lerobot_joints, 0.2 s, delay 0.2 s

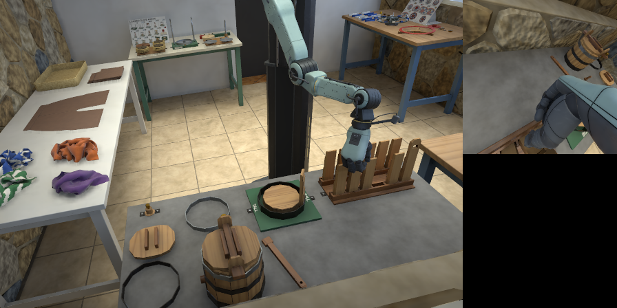R joints -63 31 65 -15 -87 71, 391 552 194, -33 11 -94, 93 -11 -34, 19, tips 19 6 149, 26 42 126, 7 46 126, -13 48 80. Torso joints 830. Base. Camera 1407 756 935, -65 -52 -56, -58 81 -8
{"j1.pos": -62.7, "j2.pos": 31.1, "j3.pos": 65.5, "j4.pos": -14.8, "j5.pos": -87.3, "j6.pos": 71.1, "grip.pos": 17, "thumb_x.pos": 19.1, "thumb_y.pos": 5.7, "thumb_z.pos": 149.1, "index_x.pos": 26.5, "index_y.pos": 41.9, "index_z.pos": 126.2, "middle_x.pos": 6.6, "middle_y.pos": 45.9, "middle_z.pos": 126.5, "ring_x.pos": -13.3, "ring_y.pos": 48.3, "ring_z.pos": 79.6, "t1.pos": 829.6, "forward.pos": 0.0, "left.pos": 0.0, "turn_left.pos": 0.0}

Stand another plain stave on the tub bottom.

{"j1.pos": -70.4, "j2.pos": 32.6, "j3.pos": 63.8, "j4.pos": -11.3, "j5.pos": -80.5, "j6.pos": 54.2, "grip.pos": 17, "thumb_x.pos": 19.1, "thumb_y.pos": 5.4, "thumb_z.pos": 149.1, "index_x.pos": 26.3, "index_y.pos": 42.2, "index_z.pos": 126.8, "middle_x.pos": 6.6, "middle_y.pos": 46.0, "middle_z.pos": 126.5, "ring_x.pos": -13.0, "ring_y.pos": 48.0, "ring_z.pos": 79.7, "t1.pos": 829.6, "forward.pos": 0.0, "left.pos": 0.0, "turn_left.pos": 0.0}
